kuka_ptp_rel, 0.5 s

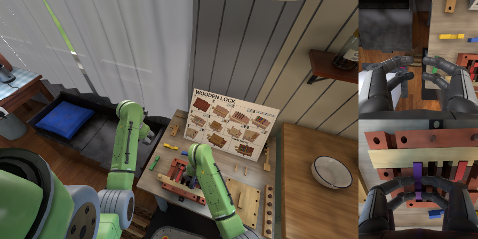R joints -34 3 5 94 134 128 85, 395 8 850, 0 -1 -100, 13 99 -1, 10, tips 18 -13 130, 18 13 129, -18 13 130, -18 -13 131. L joints 14 -24 67 64 41 -121 111, 486 298 960, 16 4 -99, -11 -99 -6, 15, tips 18 15 131, 18 -16 130, -18 -16 131, -18 16 131. Torso joints 816. Base. Camera 106 19 1657, 61 15 -78, 24 -97 0

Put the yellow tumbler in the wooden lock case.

R: PTP_REL {A1 0.03, A2 -0.08, A3 0.02, A4 0.09, A5 0.00, A6 0.02, A7 -0.03}
R: GRIP(17.7)
R: SET_thumb({thumb_x 0.0, thumb_y -5.8, thumb_z 0.9})
R: SET_index({index_x 0.0, index_y 5.5, index_z 1.0})
R: SET_middle({middle_x 0.0, middle_y 7.1, middle_z 1.1})
R: SET_ring({ring_x 0.0, ring_y -7.2, ring_z 0.9})
L: PTP_REL {A1 -0.05, A2 -0.09, A3 0.06, A4 0.08, A5 -0.01, A6 -0.03, A7 0.06}
L: GRIP(14.9)
